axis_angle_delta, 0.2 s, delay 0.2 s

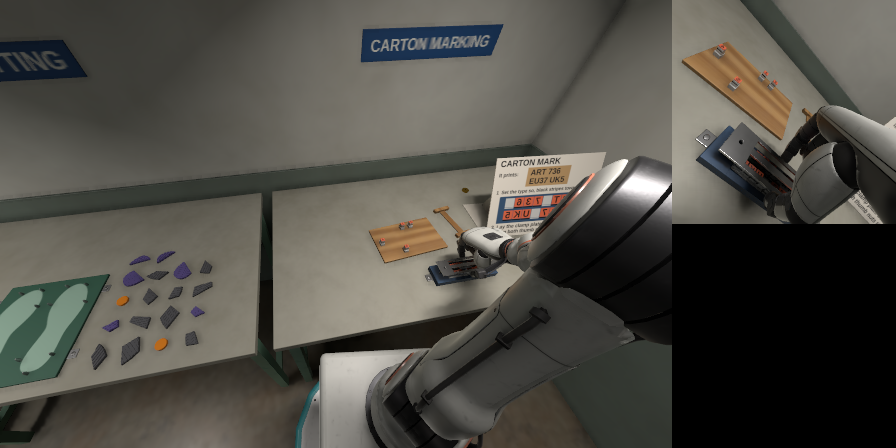R 434 -307 60, 6 -17 -98, 99 15 3, 32, tips 21 29 176, 21 101 178, 9 64 89, -15 61 79, -31 60 72. Base. Camera 20 151 729, 67 -3 -74, -5 -100 0

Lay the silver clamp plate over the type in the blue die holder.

position: 0.0 0.2 -0.1; rotation: -0.90 0.43 -0.03 0.5; gripper: 1.7; thumb: 0.1 1.5 -0.3; index: 0.2 -1.5 -0.3; middle: 0.0 0.0 0.0; ring: 0.0 0.0 0.0; little: 0.1 -0.1 0.0
base: 0.0 0.0 0.0
